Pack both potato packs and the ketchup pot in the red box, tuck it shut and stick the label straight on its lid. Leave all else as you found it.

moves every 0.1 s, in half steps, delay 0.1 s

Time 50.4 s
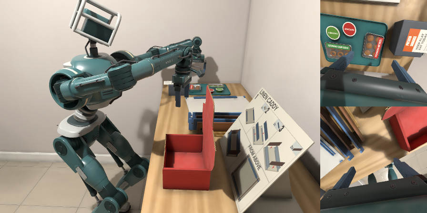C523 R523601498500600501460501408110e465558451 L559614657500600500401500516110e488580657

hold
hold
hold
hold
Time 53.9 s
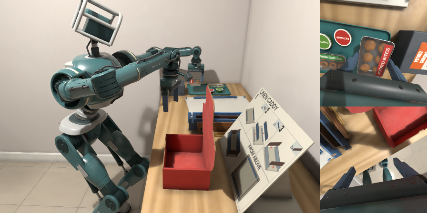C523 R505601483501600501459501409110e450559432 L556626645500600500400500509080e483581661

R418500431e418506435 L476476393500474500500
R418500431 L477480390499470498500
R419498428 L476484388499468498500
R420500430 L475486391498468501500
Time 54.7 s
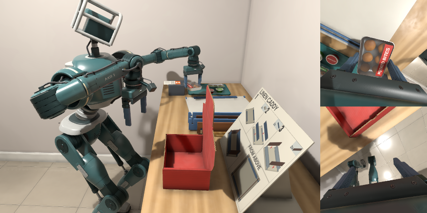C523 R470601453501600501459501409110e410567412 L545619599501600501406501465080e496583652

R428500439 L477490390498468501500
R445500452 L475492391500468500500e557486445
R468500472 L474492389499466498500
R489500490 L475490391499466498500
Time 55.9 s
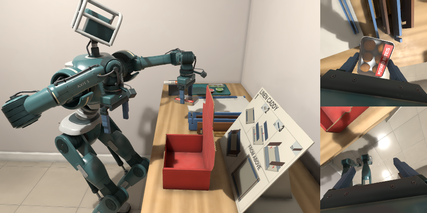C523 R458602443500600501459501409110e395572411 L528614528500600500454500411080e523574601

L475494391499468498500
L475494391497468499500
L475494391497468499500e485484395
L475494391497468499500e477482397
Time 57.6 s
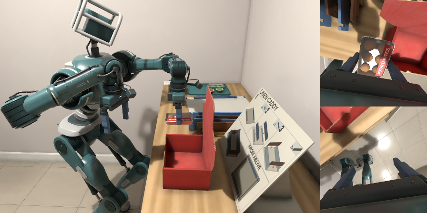C523 R457601441500600501459501409110e395572407 L516613475500600500494500400080e511570547

B511475500
B513471500
B514468500
B515466500
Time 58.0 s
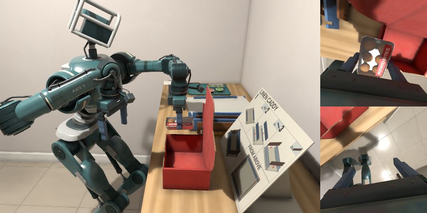C523 R457602428500600501459501409110e395572394 L516613463500600500494500400080e511570534

B515464500
B515464499
B515465499
B515467500
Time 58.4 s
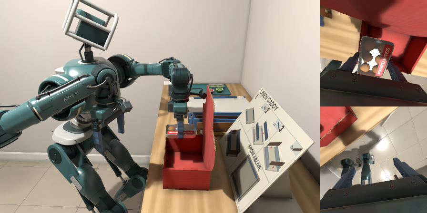C523 R457602412500600501459501409110e394572377 L515613446500600500493500400080e511570517

B513469500
B511472500
B510477500
B508483500
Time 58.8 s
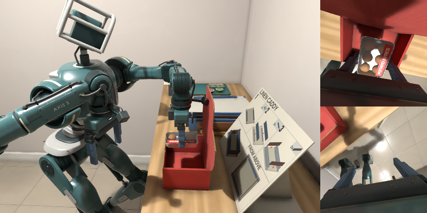C523 R457602398500600501459501409110e394572364 L515613432500600500493500400080e511570504

B505488500
B502494500
hold
hold
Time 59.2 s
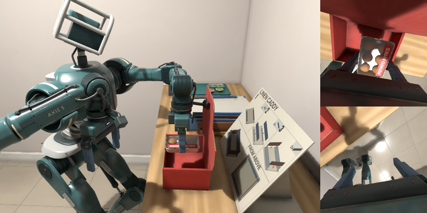C523 R457602393500600501459501409110e394572361 L515613427500600500493500400080e511570501

hold
hold
L500504500
L506530498
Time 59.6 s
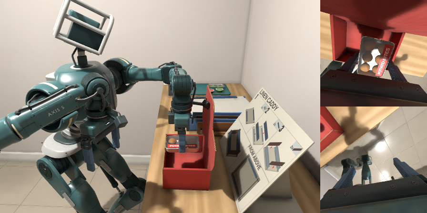C523 R457602393500600501459501409110e394572361 L515613427500600500493500400080e511570501

L512560497500498500500
L514582496
L516588497
L513582499
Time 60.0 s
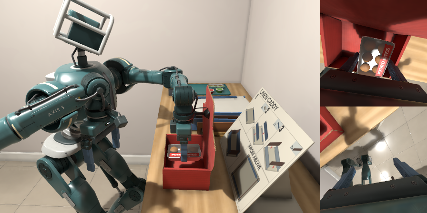C523 R457602393500600501459501409110e394572361 L517627427500600500495500400080e512579501

L506570499
L502552499e500522500
L500534500e500510500
L500516500
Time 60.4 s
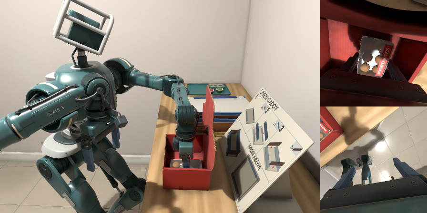C523 R457602393500600501459501409110e394571361 L519640426500600500495500400080e512585501

L500506500500500500512
hold
hold
hold
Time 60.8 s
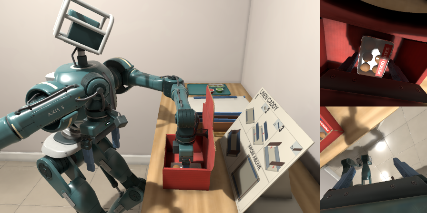C523 R457602393500600501459501409110e394571361 L519642426500600500495500400092e512585501

hold
hold
L496464502
L494426501
L491400499
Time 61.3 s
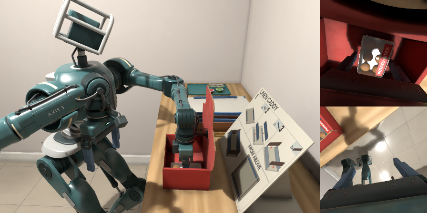C523 R457602393500600501459501409110e394571361 L518637426500600500495500400092e512581501

L490396502
L489404520e504446515
L488420544
L493448575
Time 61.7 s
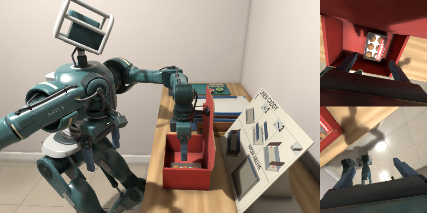C523 R457602393500600501459501409110e394572361 L516616429500600500494500400092e513571505

L497474599500500500504
L504488611499500498500
L507494612501500497500e530496609
L513496612501500497500e518478612
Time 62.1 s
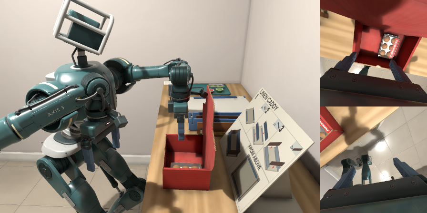C523 R457602393500600501459501409110e394572361 L516609450502600499494499400096e521570526

L518498612501500497500e510482613
L522500612501500497500e502496612
L526502611501500497500
L531502608501500497500
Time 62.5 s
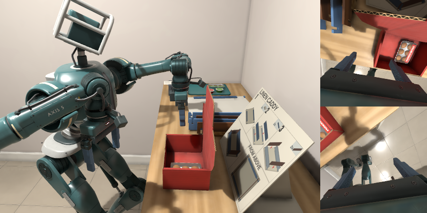C523 R457602393500600501459501409110e394572361 L520609474506600499494499400096e522568551

L536502609
L540504607501500497500
L541504604
L544504603501500497500
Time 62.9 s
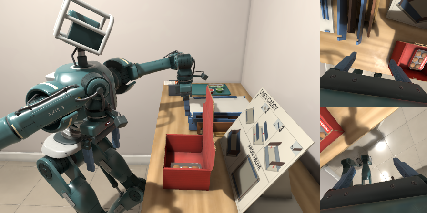C523 R457602393500600501459501409110e394572361 L528609497508600499494499400096e517572573

L548506601502502495500e458510584
L550506601
L552506600501500497500
L555506598501500497500
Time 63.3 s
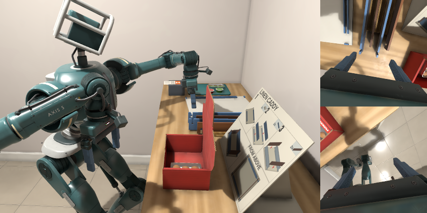C523 R457602393500600501459501409110e394572361 L539610518511599499493500400096e508575589

L559508597500500496500
L562508593500500496500
L563508591500500496500
L565508590502500495500
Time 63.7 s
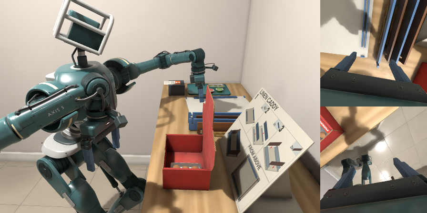C523 R457602393500600501459501409110e394572361 L552612539514599498493499400096e500578598

L567510591502500495500
L570510587500500496500e489498509
L569510586500500496500e497500503
L573510584
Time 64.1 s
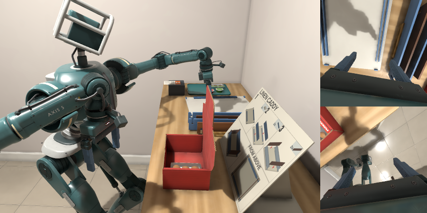C523 R457601393500600501459501409110e394571361 L567614558517599498493499400096e498578600

L574512581500500496500
L578512580
L576512576502500495500
L568512562
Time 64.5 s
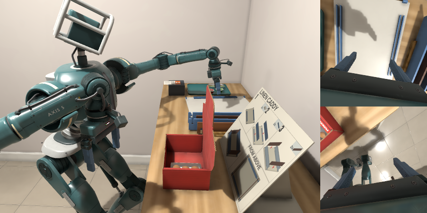C523 R457602393500600501459501409110e394571361 L583617576519598498493499400096e503579595

L555510546
L530506524
L511502506
hold
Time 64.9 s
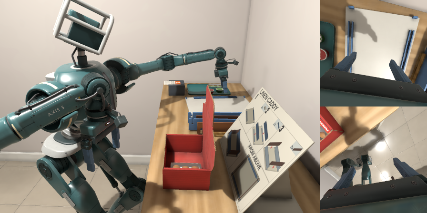C523 R457602393500600501459501409110e394571361 L592619584520598498493500400096e507579590

hold
hold
hold
B499501500
B498504500
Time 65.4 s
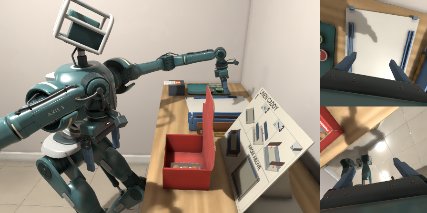C523 R457602393500600501459501409110e394571361 L592619584521598499493500400096e507579590

B496509500
B494513500
B491517501
B489521501
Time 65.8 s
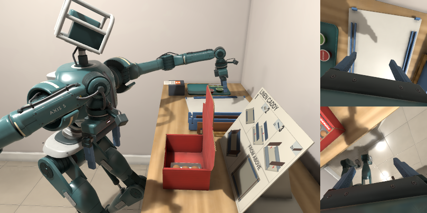C523 R457602398500600501459501409110e394571366 L592619589521598499493500400096e507579596

B488526501
B486529500
B485531501
B483533501
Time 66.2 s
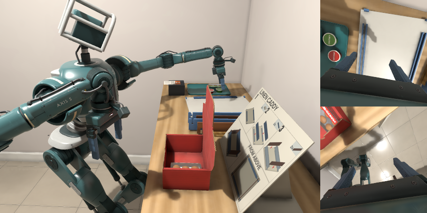C523 R457602410500600501459501409110e394571380 L591619602521598499493500400096e506579610

B483535501
B482537501
B481538501
B481539501
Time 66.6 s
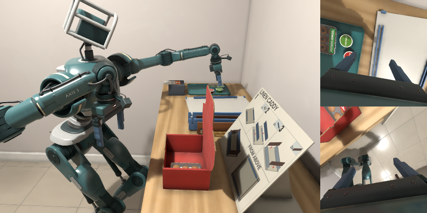C523 R456602428500600501460501409110e393571397 L590619619521598499493500400096e505579627

B481538501
B482537501
B482536500
B483535500
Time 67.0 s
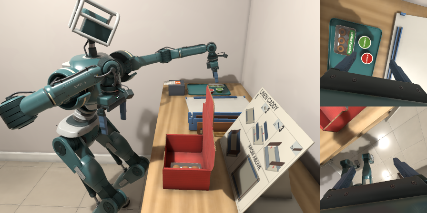C523 R455602446500600501460501408110e393571415 L589619638521598499494500400096e504579646

B484533501
B485530501
B487526501
B489523501
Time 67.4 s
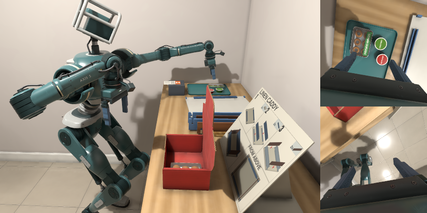C523 R455601461500600501460501408110e392571430 L588619654521598499494500400096e503579660

B491519501
B492515500
B494511500
B497507500
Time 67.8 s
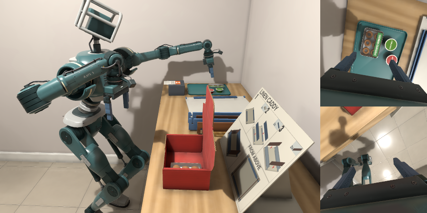C523 R454601470500600501460501408110e392571437 L587619662521598499494500400096e502579668

hold
hold
hold
hold
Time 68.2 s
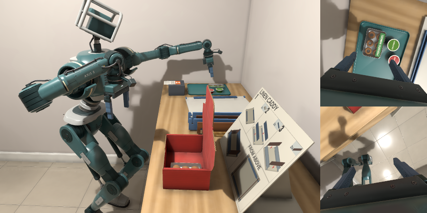C523 R454602471500600501460501408110e392571438 L587619664521598499494500400096e502579669

hold
L512532502
L521566504
L524584505
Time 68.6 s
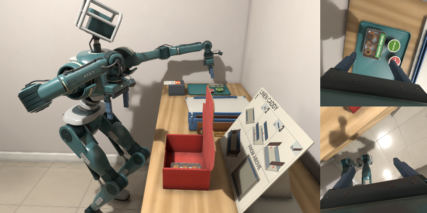C523 R454602471500600501460501408110e392571438 L589626664521598499494500400096e504581667

L519580505500502500500
L510568502
L503552501
L500528500
